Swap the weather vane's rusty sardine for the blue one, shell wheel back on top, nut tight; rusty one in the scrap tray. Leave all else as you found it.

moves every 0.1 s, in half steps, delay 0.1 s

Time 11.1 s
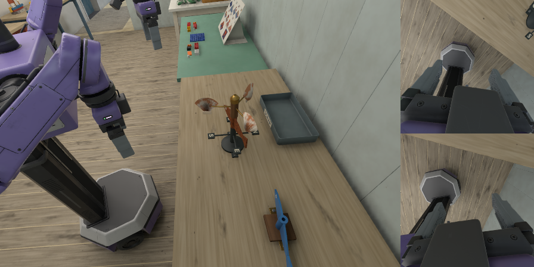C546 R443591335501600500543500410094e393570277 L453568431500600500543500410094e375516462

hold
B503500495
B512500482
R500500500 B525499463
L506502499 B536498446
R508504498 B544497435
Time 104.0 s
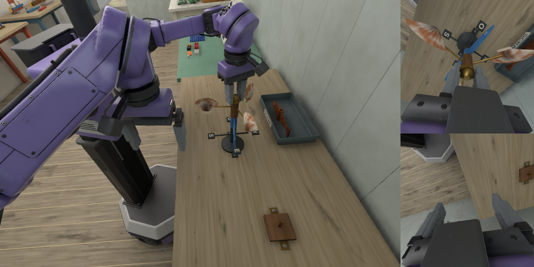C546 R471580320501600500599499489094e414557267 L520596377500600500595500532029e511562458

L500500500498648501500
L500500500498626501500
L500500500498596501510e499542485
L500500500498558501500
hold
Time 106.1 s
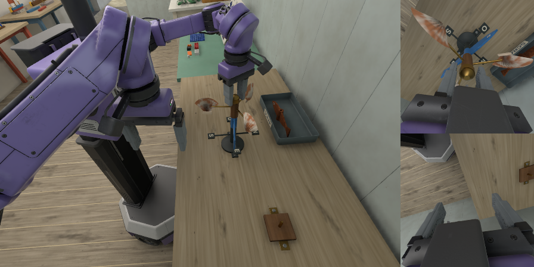C546 R471580320501600500599499489094e414557267 L520597377500600500578500562039e510560458

L501498502500348500500e487446509
L501498502500348500500
L501498502499348498500e482444504
L500500500499348498500
L500500500500348500500e478444500
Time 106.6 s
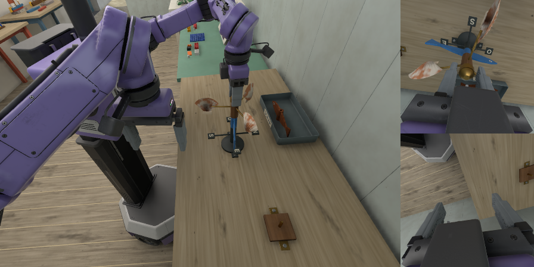C546 R471580320501600500599499489094e414557267 L520597377500600500485500599039e508548460

L500500500500348500500
L500498500500348500500e475444495
L500498500500348500500
L500498500500348500500
L501500502500348500500e467444487
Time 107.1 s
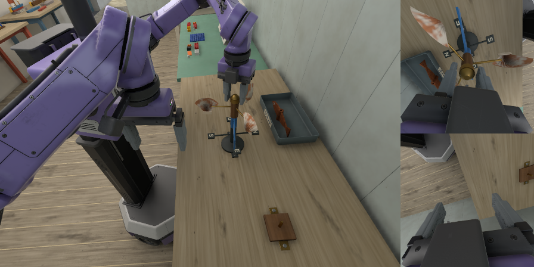C546 R471580320501600500599499489094e414557267 L520597377500600500407500537039e503536459

L500500500500348500500
L501500502500348500500e462448483
L500498500500348500500
L500498500500346500500e454448476
L500498500500346500500
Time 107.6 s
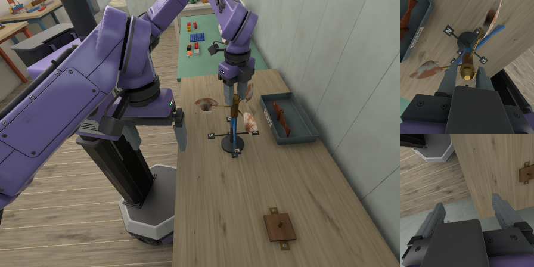C546 R471580320501600500599499489094e414557267 L520597377500600500422500438039e495525455

L500500500500348500500e451454469
L501498502500348500500
L501500502500348500500e445458462
L501498502500348500500
L500500500500348500500e445466456
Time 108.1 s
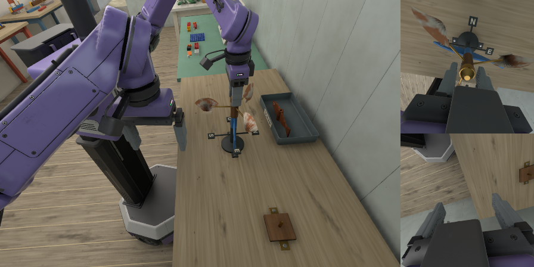C546 R471580320501600500599499489094e414557267 L520597377500600500515500401039e485515448

L500498500500352500500
L500500500499374498500
L500500500499404498461
L500500500500442500500
hold
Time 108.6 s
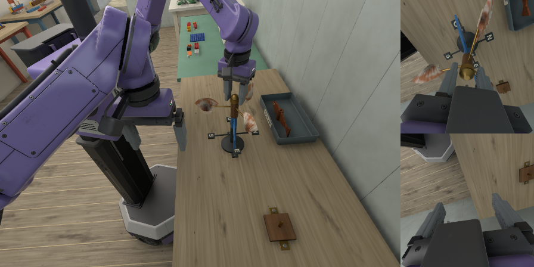C546 R471580319501600500599499489094e414557267 L520597377500600499586500449029e474510440

hold
hold
hold
L500500500500548500500e524508521
L500500500500596500500
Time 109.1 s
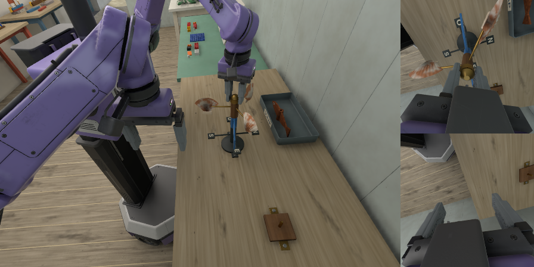C546 R471580320501600500599499489094e414557267 L520597377500600499589500455029e473509438

L500500500500638500500
L500500500500652500500e562532552
L500500500500656500500
L500500500500656500500
L498500501500656500500e560546544
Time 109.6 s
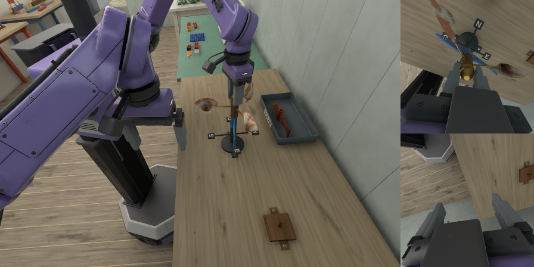C546 R471580320501600500599499489094e414557267 L520597377500600500519500402029e482513446

L498500501500656500500
L498500501500656500500
L499500503500656500500e552556532
L499500503500656500500
L499500503500656500500e547562526
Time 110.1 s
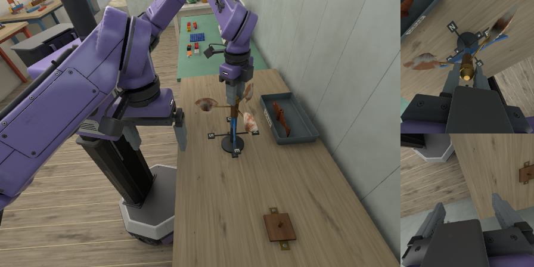C546 R471580319501600500599499489094e414557267 L520597376500600500423500437029e493523454

L499500503500656500500
L501500502500656500500e539562516
L501500502500656500500
L501500502500656500500e535562512
L501500502500656500500
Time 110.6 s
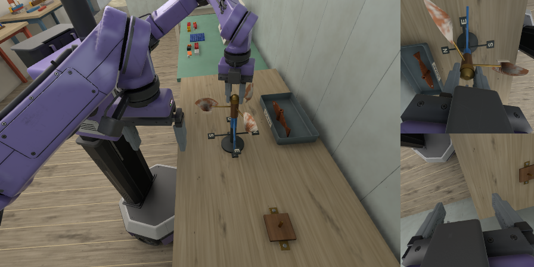C546 R471580319501600500599499489094e414557267 L520597377500600500407500538029e502534458

L501500502500656500500e529564508
L501500502500656500500
L501500502500656500500e523564502
L501500502500656500500
L501500502499656498500e519564497
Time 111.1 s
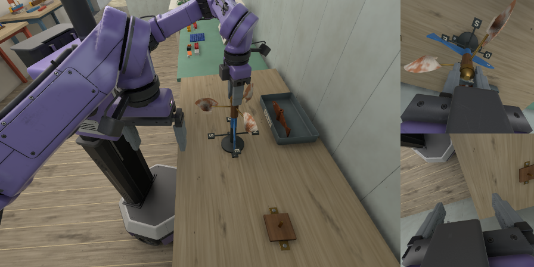C546 R471580319501600500599499489094e414557267 L520597377500600500489500599029e507546460

L501500502499656498500
L501500502500656500500e513562491
L500500500500658500500
L500500500500652500500e510564484
L500500500500630500500
